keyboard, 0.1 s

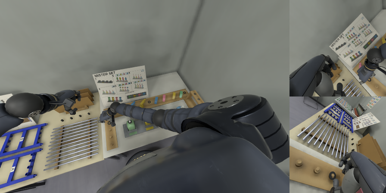R -288 781 282, 0 100 0, -99 0 -12, 22, tips 16 21 107, 17 72 107, 6 44 74, -10 40 66, -22 39 60. L -336 456 251, 0 100 0, 5 0 -100, 24, tips 16 -20 106, 17 -74 107, 6 -44 74, -10 -40 66, -21 -39 59. Base. Head -31 56. Camera 829, 0 83 56, 100 0 0

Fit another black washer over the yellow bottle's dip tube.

R> f10 w1 L> x1
